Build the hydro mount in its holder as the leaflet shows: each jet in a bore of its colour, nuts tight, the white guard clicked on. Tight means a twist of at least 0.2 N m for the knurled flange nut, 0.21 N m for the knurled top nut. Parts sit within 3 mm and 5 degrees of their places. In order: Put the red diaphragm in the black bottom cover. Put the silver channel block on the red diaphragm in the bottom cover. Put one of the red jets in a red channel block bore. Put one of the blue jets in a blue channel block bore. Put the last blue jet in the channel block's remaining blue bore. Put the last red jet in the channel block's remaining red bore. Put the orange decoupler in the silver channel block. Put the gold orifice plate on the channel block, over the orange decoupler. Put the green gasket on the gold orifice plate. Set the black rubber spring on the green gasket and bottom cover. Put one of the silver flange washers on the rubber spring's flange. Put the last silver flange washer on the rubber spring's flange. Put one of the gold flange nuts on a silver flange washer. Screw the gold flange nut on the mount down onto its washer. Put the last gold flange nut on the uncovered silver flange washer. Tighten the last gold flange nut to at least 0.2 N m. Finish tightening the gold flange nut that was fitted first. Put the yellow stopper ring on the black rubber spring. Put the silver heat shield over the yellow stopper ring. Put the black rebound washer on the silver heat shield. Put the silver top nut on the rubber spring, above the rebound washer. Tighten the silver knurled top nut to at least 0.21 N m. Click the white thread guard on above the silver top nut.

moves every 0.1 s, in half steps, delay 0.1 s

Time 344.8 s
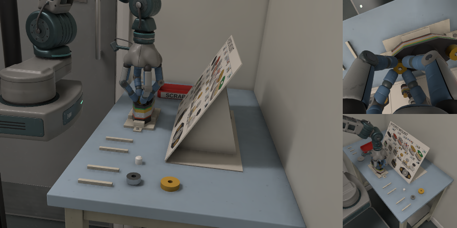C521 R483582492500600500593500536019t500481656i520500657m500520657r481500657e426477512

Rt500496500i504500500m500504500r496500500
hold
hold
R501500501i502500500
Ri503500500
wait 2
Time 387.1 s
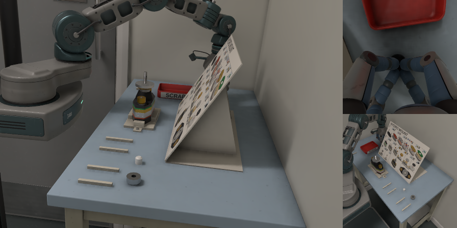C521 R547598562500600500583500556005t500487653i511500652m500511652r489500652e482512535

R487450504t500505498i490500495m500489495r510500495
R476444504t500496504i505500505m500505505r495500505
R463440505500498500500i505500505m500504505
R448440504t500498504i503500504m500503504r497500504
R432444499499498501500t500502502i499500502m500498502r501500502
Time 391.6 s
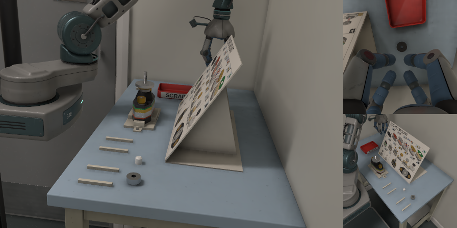C521 R545575560499600499583501556029t500476658i524500657m500524658r476500657e481501530

R511588509
R507566504
R504536501
hold
hold
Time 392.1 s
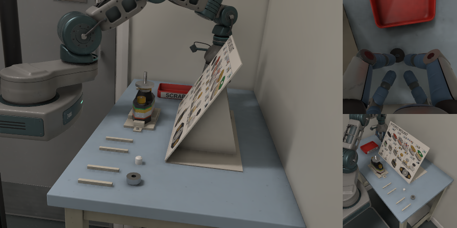C521 R547592562499600500583501556029t500476658i524500657m500524658r476500657e485506532

R499500499
hold
R497508497
R490524493500502500500
R487538490
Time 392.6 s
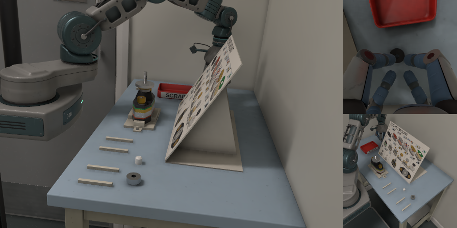C521 R546593562500600500583500556029t500476658i524500657m500524658r476500657e485506532

R493542493
R497532497
R500516500
hold
Rt500502499i498500499m500497499r503500499
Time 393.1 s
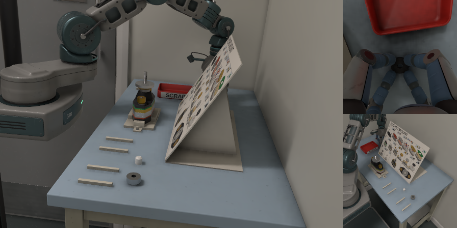C521 R545601561500600500583500556029t500476658i524500657m500524658r476500657e485508532

Rt500506498i492500497m500491497r508500497
Rm500492497
hold
Rt500503499i495500498m500495498r506500498
Rt500503499i494500498m500495498r506500498
Rt500503498i493500497m500493497r507500497
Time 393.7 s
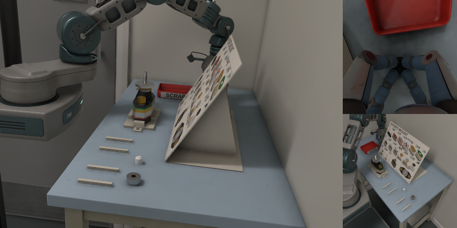C521 R545600561500600500583500556017t500482656i518500656m500518656r482500656e485507532

Rt500504498i492500496m500492496r508500496
Rt500505498i491500496m500491496r509500496
Ri489500495m500490495r510500495
Rt500506497i488500494m500489494r511500494
Rt500507497i487500494m500487494r513500494
R500500500t500508496i486500493m500486493r514500493
R500492500i485500492m500485492r515500492
R499480499t500509495i484500491m500484491r516500491
R499468499t500510495i483500491m500483491r517500491
R499458499i482500490m500482490r518500490
R500448500
R499438499
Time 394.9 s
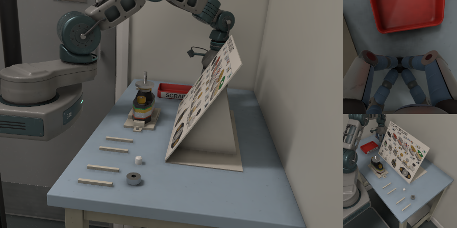C521 R545595561500600500583500556017t500482655i518500656m500518656r482500656e483505531

R499428496
R499418496e483480494
R497408497e483482494
R496400499
R497392497
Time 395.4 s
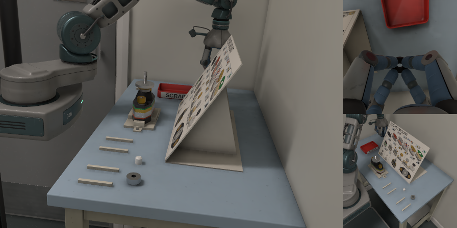C521 R544575560500600500583500556017t500482655i518500656m500518656r482500656e480499529

R494390491
R486396486
R471418473500498500500
R451452453
R431480436
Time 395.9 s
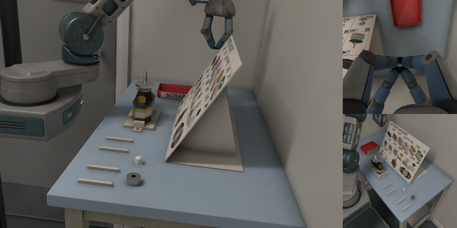C521 R541548557501600500583499556017t500482655i518500656m500518656r482500656e476493525

R422498426499498501500
R419508420499498501500
R416512420499498501500
R416512420499498501500
R416510420499498501500
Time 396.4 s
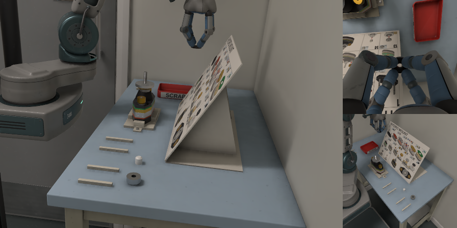C521 R519548536501600501582499558017t500482655i518500656m500518656r482500656e447477513

R417510421499498501500e410488479
R416510420499498501500e411494486
R419514423499498501500
R423520424499498501500
R437528436497498503500
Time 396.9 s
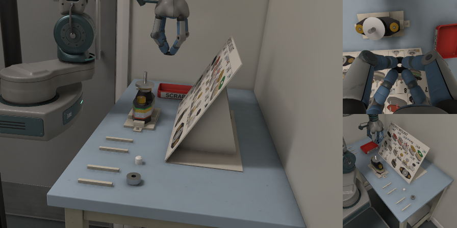C521 R498551515501600501581498559017t500482655i518500656m500518656r482500656e423476508

R458538460
R479536479
R493522490
hold
hold
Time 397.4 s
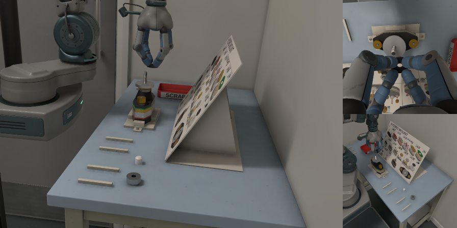C521 R490558507500600500580500560017t500482655i518500656m500518656r482500656e419477509

hold
hold
R489502494
R477504488
R475510488
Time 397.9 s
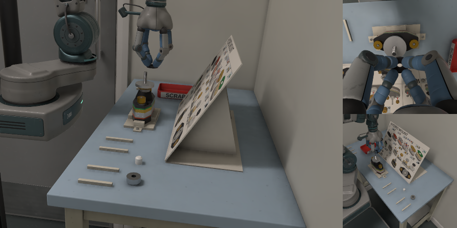C521 R488559507500600500580500560017t500482655i518500656m500518656r482500656e417477509

R480516491
R489520494
R497522497
R499524499
R500524500
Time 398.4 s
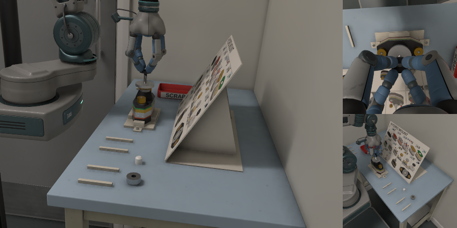C521 R485564505500600500580500560017t500482655i518500656m500518656r482500656e416478509

R500524500
R500524500
R500524500
R500520500e510496507
R500512500
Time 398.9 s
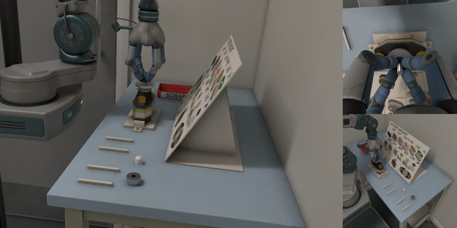C521 R485570505500600500580500560017t500482655i518500656m500518656r482500656e419477509

hold
hold
hold
Rt500507497i487500494m500488494r512500494
Rt500499500i498500499m500499499r502500499
Rt500494502i506500502m500506502r494500502
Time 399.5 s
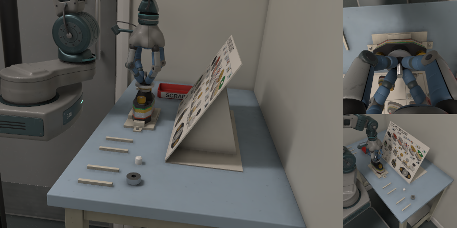C521 R485571505500600500580500560017t500482656i518500656m500518656r482500656e419477510

Rt500493502i507500502m500508502r493500502
Ri508500502r492500502
Rt500498501i505500501m500504501
Ri501500500m500501500r498500500
hold
Rr501500500
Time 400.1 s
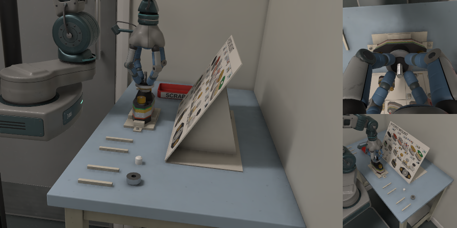C521 R485571505500600500580500560030t500475658i525500657m500525657r475500657e419477510

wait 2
R500478500
R500456497
R500438489500498500500e480504508
R500436475501496501500t500495500i505500500m500506500r494500500
R502454451500492500500t500494500
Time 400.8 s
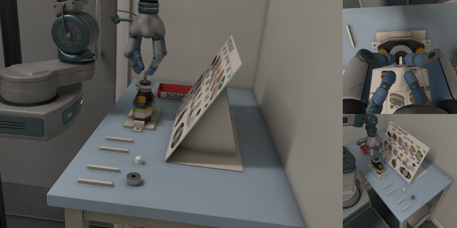C521 R485560503500600500579500561032t500474658i526500657m500526657r475500658e415478511

R504484424500490500500i505500500
R502512405500488500500
R503532400500486500500
R503540397499484501500
R501542395499484501500
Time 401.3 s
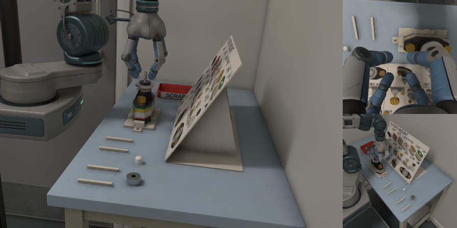C521 R485563479500600501572499570042t500469658i531500657m500530657r470500658e423478510

R501542395499484501500
R503540397499486499500e571488461
R503540397499486499500e571486453
R503542397497486500500e567492437
R504542395497484500500e562496426
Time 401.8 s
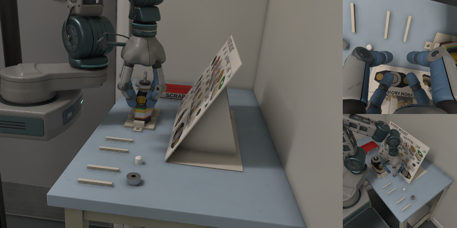C521 R486573452500600501561499579042t500469658i531500657m500530657r469500658e441476497

R503542397497484500500
R503540397499486499500
R503542397499486499500
R504540398499486499500
R502538405497486500500
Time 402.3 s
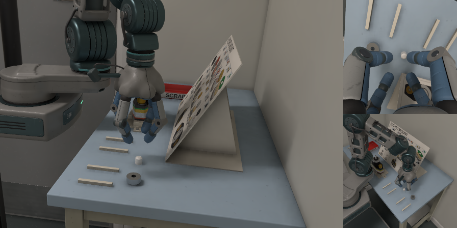C521 R487584425500600501550499587042t500469658i531500657m500530657r469500658e455477473

R502530422497488500500
R502522445499492499500
R502512470499496499500
hold
hold
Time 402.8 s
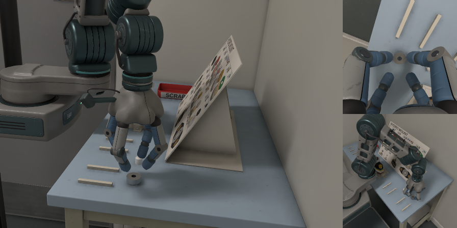C521 R487589413500600501544499590042t500469658i531500657m500530657r469500658e459479461

hold
R500500500
R500506500
R500518500
R500530500
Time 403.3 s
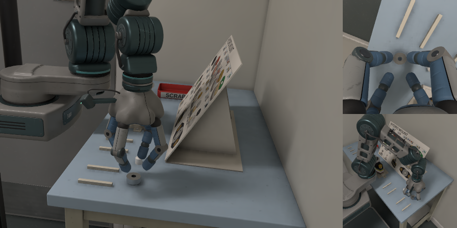C521 R487590413500600501544499590042t500469658i531500657m500530657r469500658e459479461

R500540500499500499500
R501538501
R500530500
R500518500
R500508500
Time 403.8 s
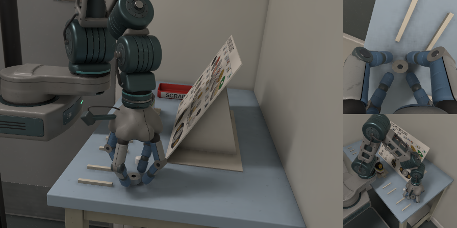C521 R487599413501600500544500590042t500469658i531500657m500530657r469500658e462481456

hold
hold
Rt500506500i495500500m500495500r505500500
hold
Rt500506500i495500500m500495500r505500500
Rt500506500i495500500m500495500r505500500
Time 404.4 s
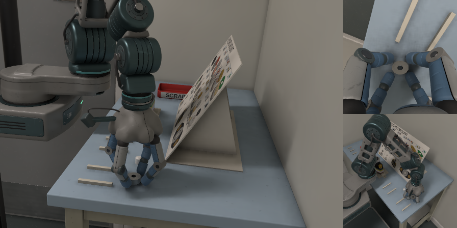C521 R487600413501600500544500590033t500474658i527500657m500527657r473500658e462481455

Rt500506500i495500500m500495500r505500500
Rt500501499i499500500m500498500r505500500
Rt500503498i498500499m500498499r502500499
Rt500507496i492500496m500492496r507500496
Rt500511496i486500494m500486494r513500494
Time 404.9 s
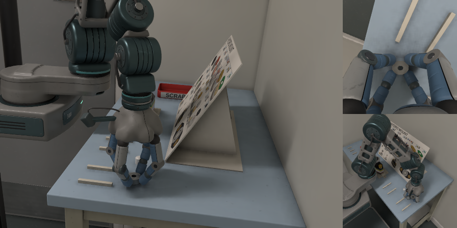C521 R487599413501600500544500590029t500477658i525500658m500525658r477500658e462481455

Rt500512495i483500492m500483492r516500492
Rr515500493
R500498500
R500486503i484500493
R499472507500498500500
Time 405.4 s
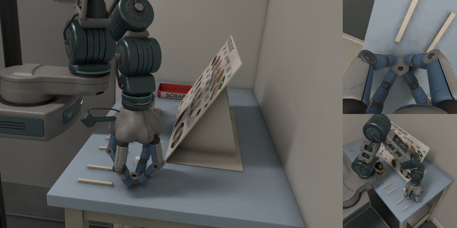C521 R487600413501600500544500590026t500478657i524500657m500524657r478500657e462481455

R498458521500494500500
R500452540500488500500
R501454564499480501500
R499458585501474501500
R500460598501472501500
